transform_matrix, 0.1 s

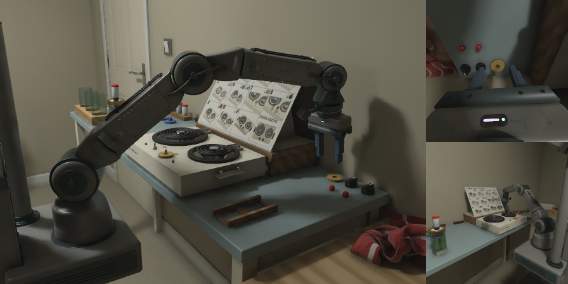R 686 -247 82, 15 1 -99, -2 100 0, 55. Base. Camera -83 -899 412, 49 82 -29, 86 -51 0
matrix: -0.988 -0.021 0.151 0.686 -0.020 1.000 0.008 -0.247 -0.151 0.005 -0.989 0.082; gripper: 0.055
base: 0.000 0.000 0.000

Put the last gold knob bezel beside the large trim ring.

matrix: -0.985 -0.033 0.168 0.716 -0.032 0.999 0.006 -0.245 -0.168 0.001 -0.986 0.051
